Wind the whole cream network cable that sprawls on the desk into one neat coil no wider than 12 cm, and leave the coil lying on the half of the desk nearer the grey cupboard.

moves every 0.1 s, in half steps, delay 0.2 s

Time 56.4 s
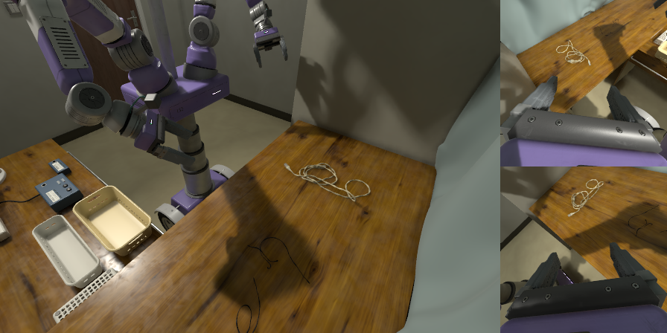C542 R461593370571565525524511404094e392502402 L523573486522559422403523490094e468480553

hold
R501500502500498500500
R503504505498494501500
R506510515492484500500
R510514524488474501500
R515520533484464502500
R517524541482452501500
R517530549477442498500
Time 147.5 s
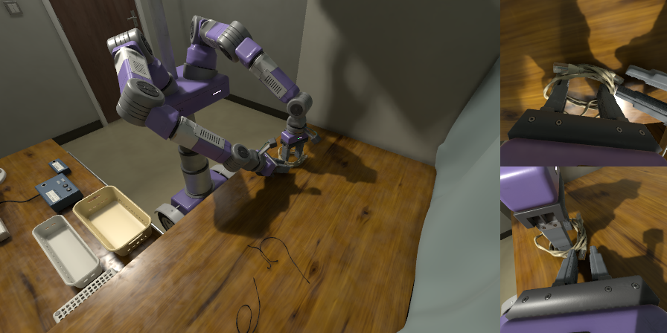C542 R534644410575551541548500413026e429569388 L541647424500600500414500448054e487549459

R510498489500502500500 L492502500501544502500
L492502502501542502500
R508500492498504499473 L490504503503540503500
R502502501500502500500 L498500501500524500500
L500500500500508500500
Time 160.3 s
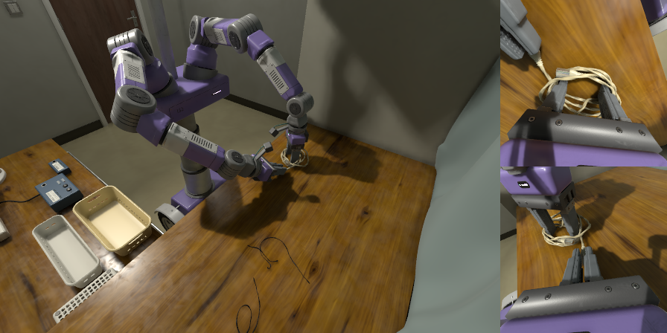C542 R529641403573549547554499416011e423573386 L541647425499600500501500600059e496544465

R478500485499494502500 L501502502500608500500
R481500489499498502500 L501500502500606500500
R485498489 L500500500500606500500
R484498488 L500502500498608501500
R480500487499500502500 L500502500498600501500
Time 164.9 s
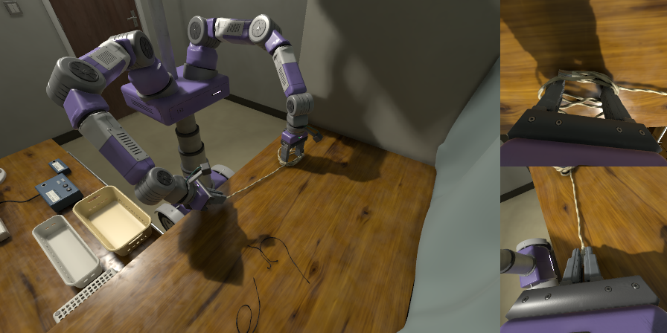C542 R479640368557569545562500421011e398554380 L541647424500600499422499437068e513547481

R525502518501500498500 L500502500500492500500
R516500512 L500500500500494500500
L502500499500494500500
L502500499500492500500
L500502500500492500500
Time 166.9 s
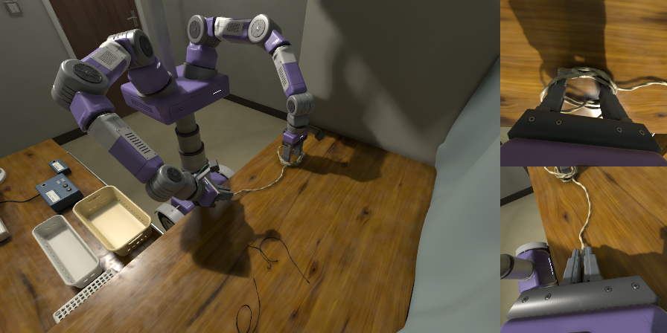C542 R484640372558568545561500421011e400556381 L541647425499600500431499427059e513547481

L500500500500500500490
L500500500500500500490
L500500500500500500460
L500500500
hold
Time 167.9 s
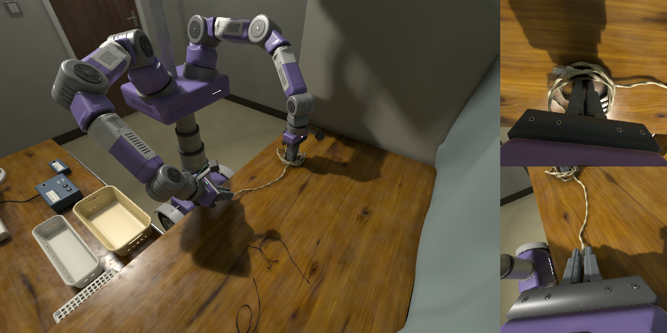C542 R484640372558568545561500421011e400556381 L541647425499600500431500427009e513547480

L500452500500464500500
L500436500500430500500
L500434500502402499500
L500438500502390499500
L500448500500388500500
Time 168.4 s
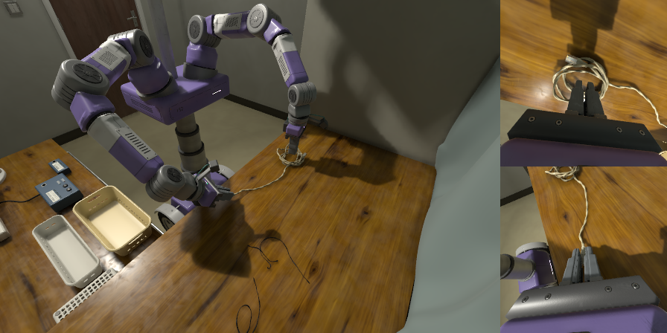C542 R484640372558568545561500421011e400556381 L541638424500600500455499410009e512539481

L500462500500388500500
L500474500500398500500
L500486500500440500500
L500496500500480500500
hold
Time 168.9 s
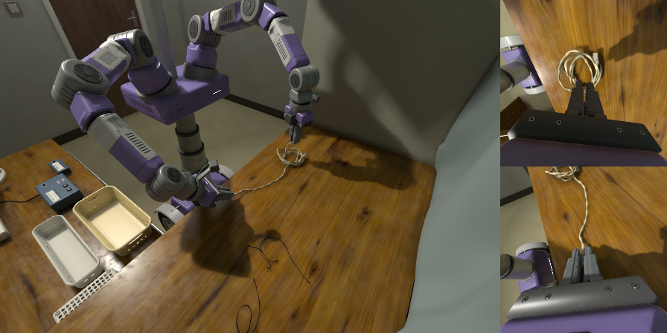C542 R484640372558568545561500421011e400556381 L541625425500600500557500418009e507529480

L500502500
hold
L500500500500500500491
L499522502
L495556503e498530486
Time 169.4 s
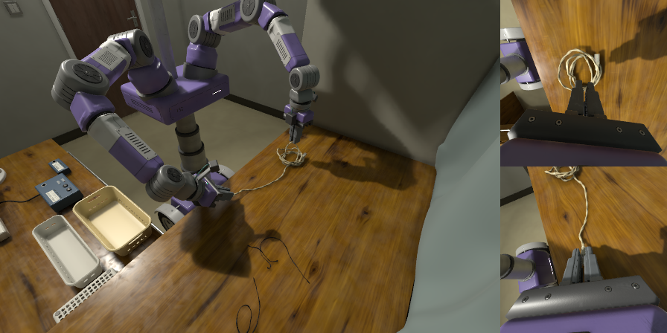C542 R484640372558568545561500421011e400556381 L541625425500600500560500420009e506528479

L495576503
L496572501
L498560501500500500500
L498548501
L500534500
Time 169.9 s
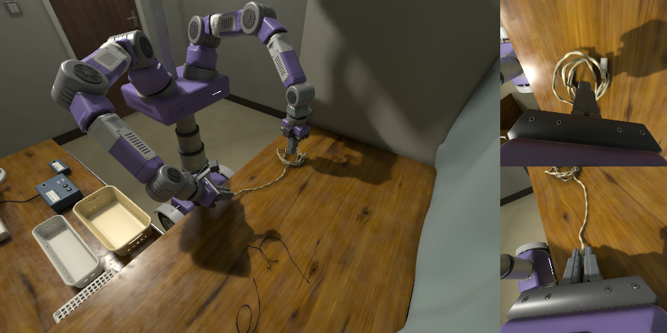C542 R484640371558568545561500421011e400556380 L540640425500600500560500420000e507537477

L500520500500500500540
L500510500500498500540
L500504500500496500540
L502500499500494500540
L502500499500492500540
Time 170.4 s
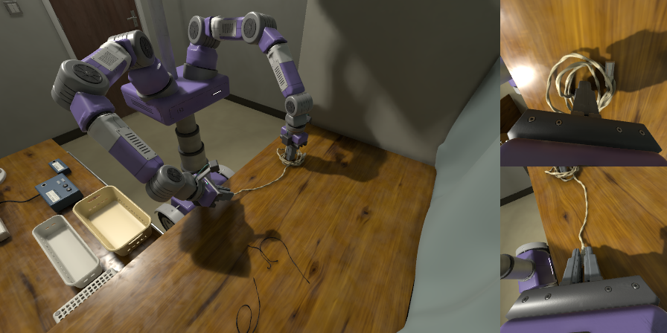C542 R484640372558568545561500421011e400556380 L540647425500600500561500420000e507543475

R502500501 L502500499500492500540
R505500505 L501500498500494500540
R508500506502500499500 L501500498500494500540
R507500504 L500500500500494500534
R505500503 L500500500500494500500
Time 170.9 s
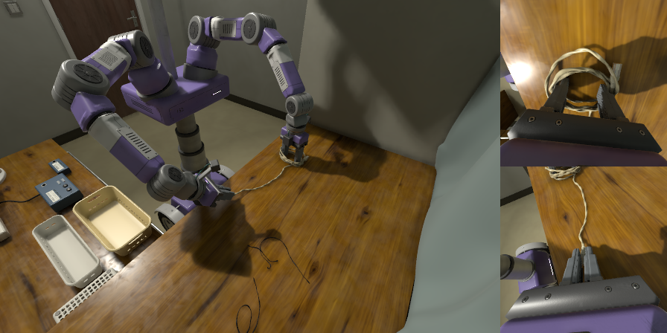C542 R484640372558568545561500421011e401556381 L540647425500600500565500424054e507543475

R502500501499500498500 L500500500500492500500
L502500499500492500500
L502500499500494500500
L500500500500494500500
L500500500500494500500
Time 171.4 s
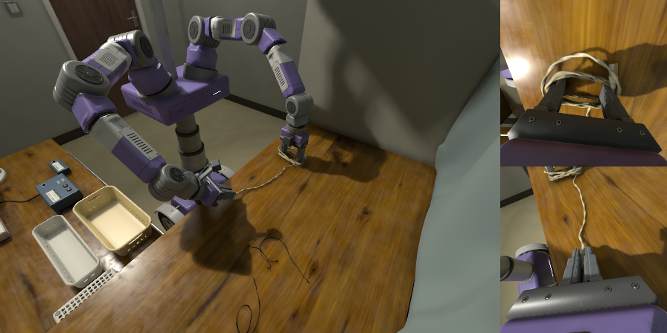C542 R485640373559567545561500421011e401556381 L541647425500600500571500429065e507543475

L500500500500494500500
hold
hold
hold
hold
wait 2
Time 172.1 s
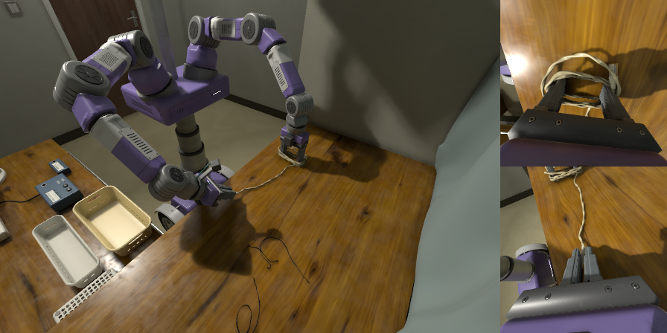C542 R485640373559567546561500421011e401556381 L541647425500600500574500432065e507543474

R502510501505500495500 L500500500500506500490
R502516501510500489534 L500500500500512500490
R500512500 L500500500500514500490
L500500500500514500500
R500498500499500498500 L500500500500514500490
R500496500 L502500499500514500490
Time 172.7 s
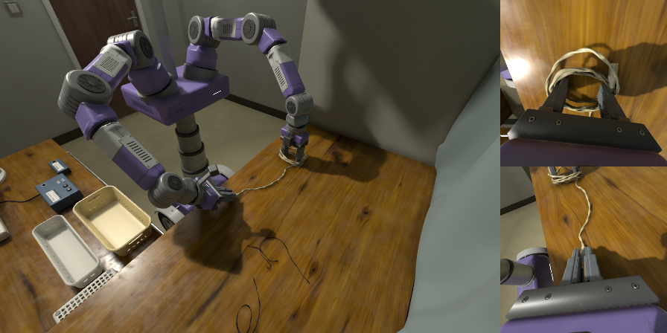C542 R485642373562562548561500421011e400562381 L541647425500600500569500427055e507543475

R492482494 L500500500500514500490
R486466487499500502500 L500500500500514500500
R479454485492500510500 L500500500500514500500
R480454487488500516500 L500500500500512500490
R487470491491500513500 L500500500500508500490
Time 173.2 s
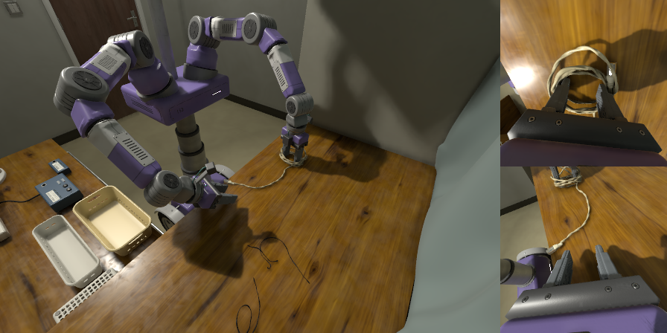C542 R484638371562562548561500421045e399558380 L541647425500600500558500419045e508544475

L500500500500504500490
hold
hold
L500500500500498500474
hold
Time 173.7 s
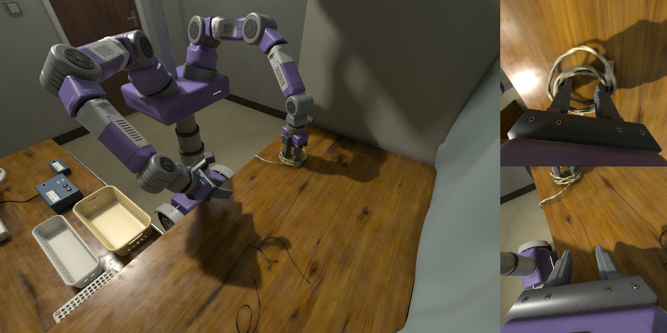C542 R481632369557570544561500421045e399548381 L541647425500600500553500415035e508544475

hold
hold
hold
hold
hold
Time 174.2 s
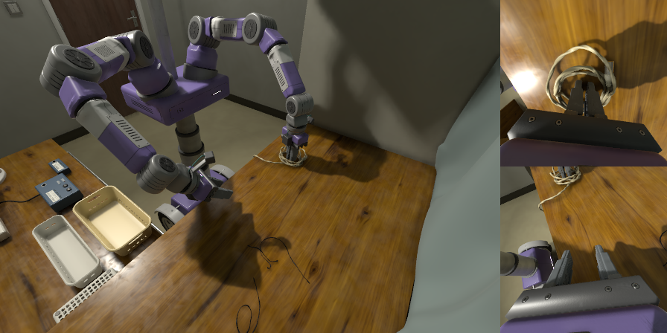C542 R481632369557570544561500421045e399548381 L541647425500600500554500416009e508544475

hold
hold
hold
hold
hold
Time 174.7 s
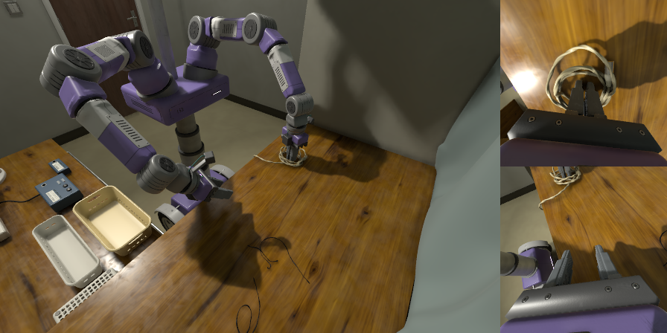C542 R481632369557570544561500421045e399548381 L541647425500600500554500416009e508544475

hold
R515500527500514500496
R531502554500530500500
R535500565500536500500
R535500563500536500500
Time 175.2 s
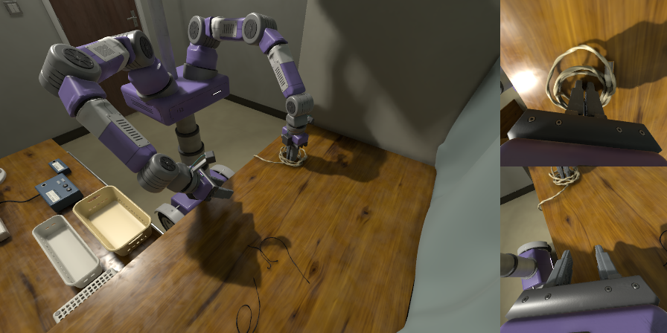C542 R481632370557570543560500420045e398547381 L541647425500600500554500416009e508544475

R535500563501534502500
R535502563501534502500
R533500564498536501500
R533500564498536501500
R534502561500536500500e544502501
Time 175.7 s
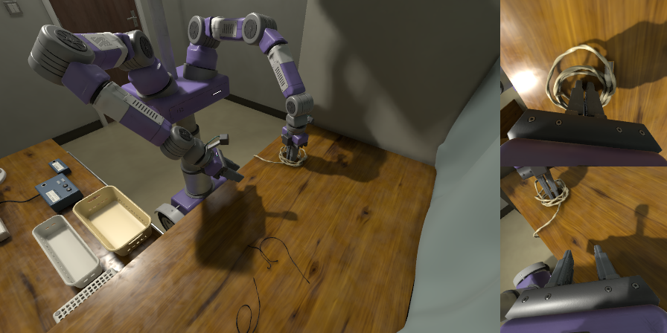C542 R491632387567570523532501405041e398539382 L541647425500600500554500416009e508544475

R536504561500536500500e556510502
R540506558498536501500e563522502
R542510557499536502500
R542510557501536502500
R541510555501534502500
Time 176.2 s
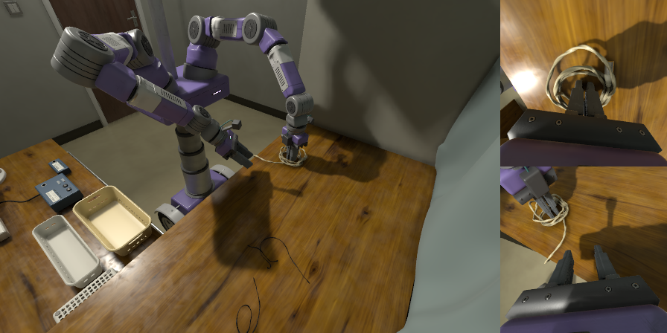C542 R501633406571571497495500400041e410541383 L541647425500600500554500416009e508544475

R537510548499530502500
R531508540499526502500
R517504525500516500500
hold
hold
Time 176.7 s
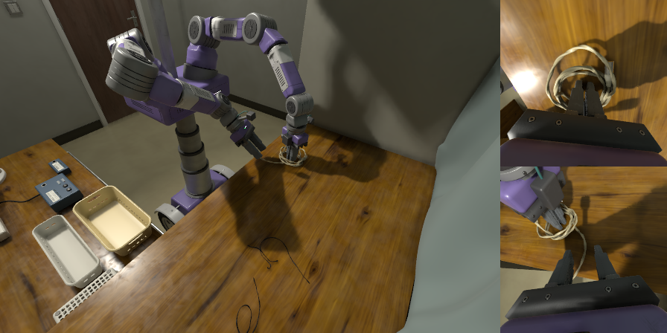C542 R512636420565572476466500406041e432551388 L541647425500600500554500416009e508544475

R499500498
R501504498500500500490
R508514490500510500500
R514528484500518500482
R514536484500514500500
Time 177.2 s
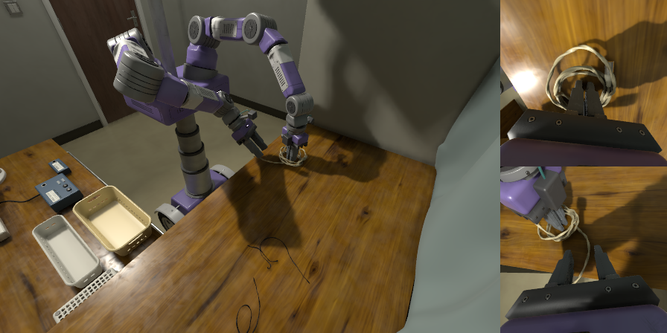C542 R512636421565572475464500407041e433553389 L541647425500600500554500416009e508544475

R510538489500508500500
R503524495
hold
R500500500
R500500500500500500478
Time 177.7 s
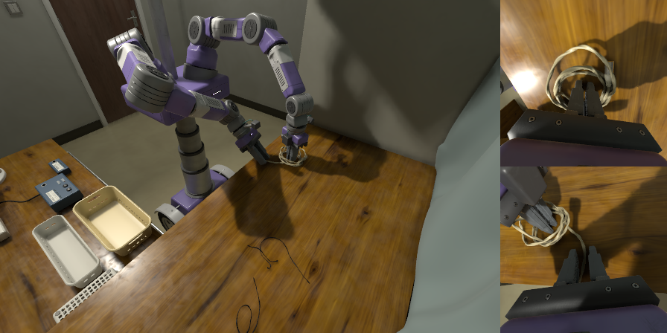C542 R515644418562572469455500411023e437561390 L541647425500600500554500416009e508544475

hold
hold
hold
hold
hold
hold
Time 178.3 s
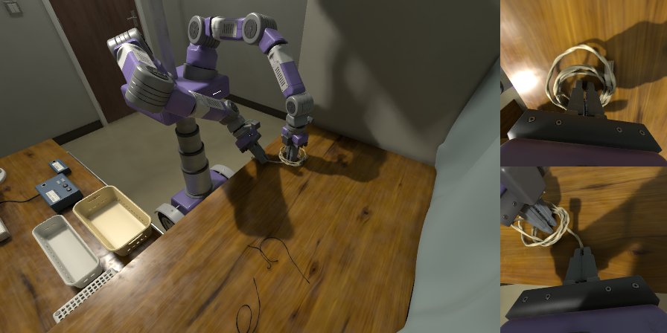C542 R515644418562572468455500411004e436561390 L541647425500600500554500416009e508544475

hold
hold
hold
R498500501
R480500503501494502500
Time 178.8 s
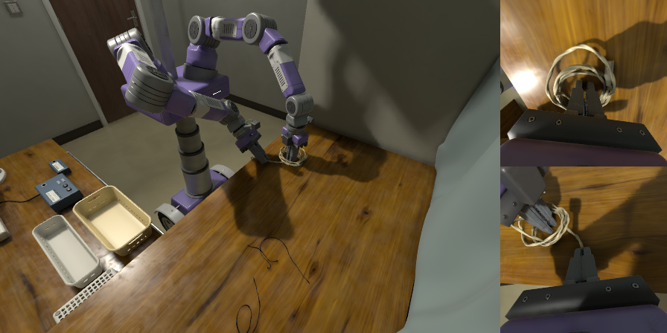C542 R515644418562572469455500411004e436561390 L541647425500600500554500416009e508544475

R460498504501486502500
R450498505501484502500
R448500507501484502500
R448500507501484504500
R448498507501484504500
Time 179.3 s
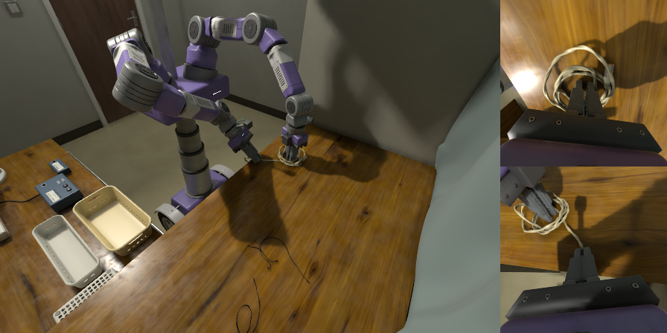C542 R507644419564573475463500407004e431558388 L541647425500600500553500416009e508544475

R448500505501484502500
R452500506501484502500
R468500504
hold
R498500501 L502500499500500500497
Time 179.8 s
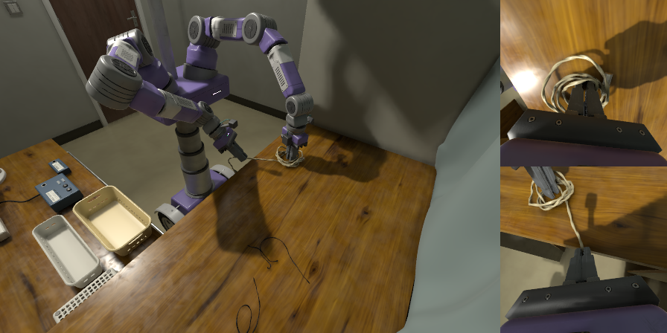C542 R494643421565574484477500403004e420554384 L541647425500600500553500415008e508544475

hold
hold
hold
L502500501500500500508
hold
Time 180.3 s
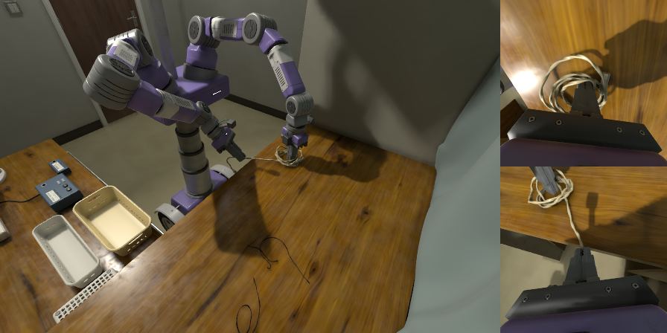C542 R493644421565574485477500403004e419554383 L541647424500600500553500415001e508544475

L500500500
hold
hold
R484502500 L496500499
R466502503 L491500498
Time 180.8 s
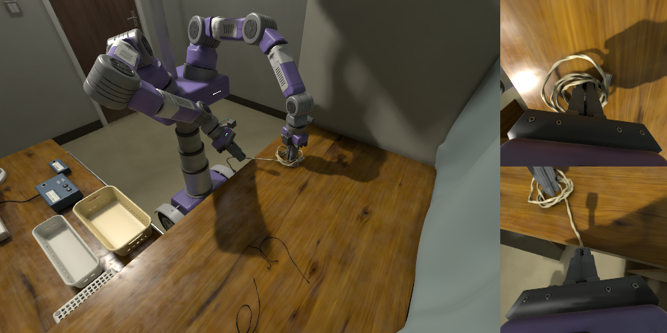C542 R493643421565574484477500403004e419554383 L541647425500600500553500415008e508544475

R457504503 L487500499
R457504501 L489500499
R463504501 L494500500
R468504502 L500500500
hold
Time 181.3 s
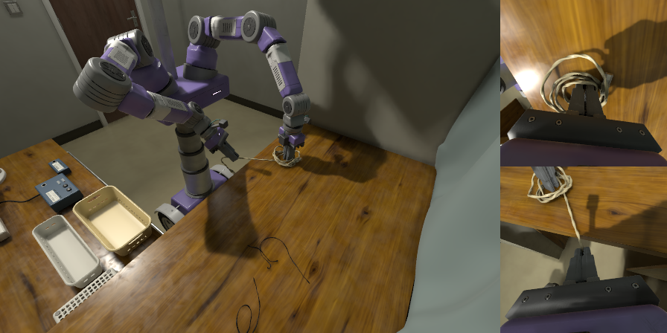C542 R486644421566573484477500403004e413555382 L537647424499600500553501415007e507542475

hold
hold
hold
hold
hold
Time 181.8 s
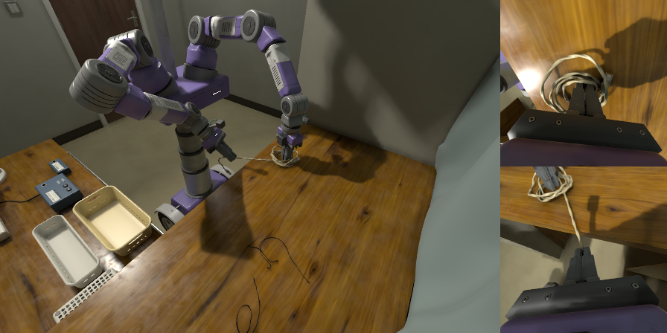C542 R484644422566573485478500403004e411556382 L536647424498600500552501415006e507542475

hold
hold
hold
hold
R498500501 L510500499
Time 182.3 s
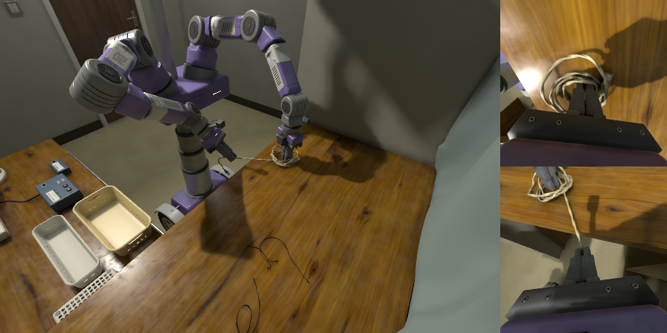C542 R484644422566573485478500403004e411556382 L536647424498600500552501415006e507542475

R510500499 L508500500
R520498497 L506500500
R526498497 L502498499
R518498499 L498480501
L498460501
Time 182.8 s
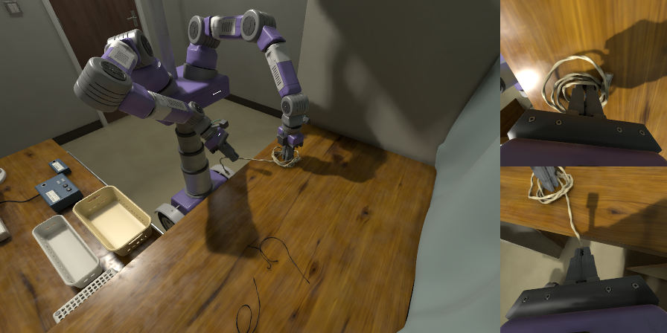C542 R487644421565574484477500403004e414555382 L537647424500600500553500415008e507542475

L500446500
L500448500500506500500
L500468500500540500500
L500490500500578500500
L502500499500594500500
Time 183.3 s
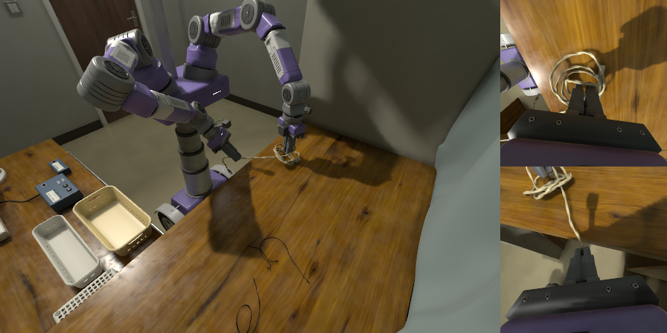C542 R489644421565574484477500403004e415555382 L536635424500600500549500413008e506534477

L502500499500598500500
L500502500500598500500
L500500500500598500500
L500500500500598500500
L500500500500590500500
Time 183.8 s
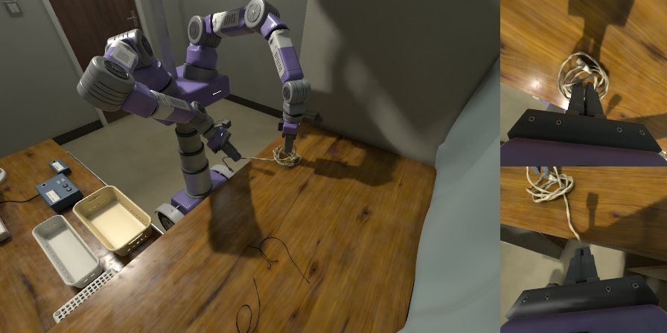C542 R489644421565574484477500403004e415555382 L536635424500600500463500407008e510535481

L500500500500556500500
L499500498500520500500
hold
hold
hold
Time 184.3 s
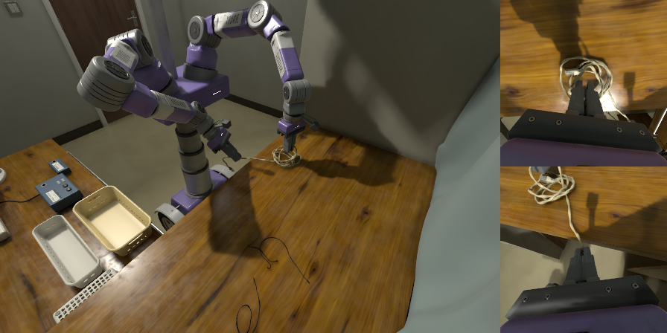C542 R489644421565574484477500403004e415555382 L537635424500600500421500438008e513537483

R502498499469464502500
R504496499437428506500
R506494500425416507500 L501500502
R506492500423418505500
R504494499420420504500
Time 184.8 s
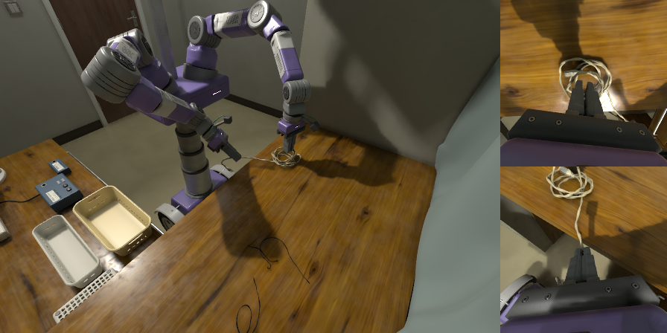C542 R489643421569571486511470405004e420550384 L536635424500600500421500438008e513537483

R504494501420422504500
R506494500418424503500e560466534
R506494500418426503500
R504494501416428503500
R504494499414428502500
